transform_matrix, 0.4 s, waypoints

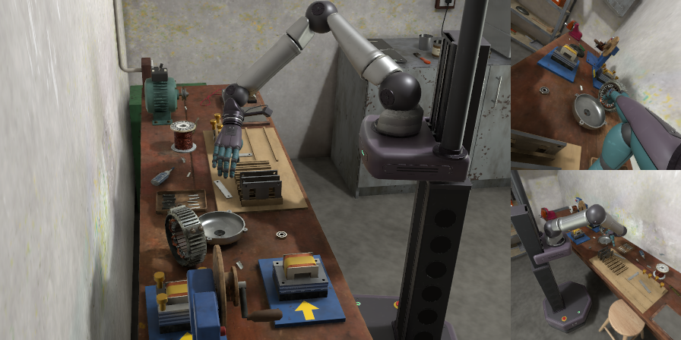R 521 18 136, 2 20 -98, 6 98 20, 96, tips 15 -36 106, 21 130 107, 4 130 108, -13 131 104, -31 125 83. Base. Camera 387 1650 994, 4 -89 -46, -100 -5 2
matrix: -0.998 0.056 0.017 0.521 0.058 0.979 0.195 0.018 -0.006 0.196 -0.981 0.136; gripper: 0.096; thumb: 0.015 -0.036 0.106; index: 0.021 0.130 0.107; middle: 0.004 0.130 0.108; ring: -0.013 0.131 0.104; little: -0.031 0.125 0.083
base: 0.000 0.000 0.000

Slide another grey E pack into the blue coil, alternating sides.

matrix: -0.979 -0.198 -0.050 0.552 -0.204 0.945 0.254 -0.038 -0.003 0.259 -0.966 0.090; thumb: 0.015 -0.036 0.107; middle: 0.003 0.130 0.108
base: 0.000 0.000 -0.001
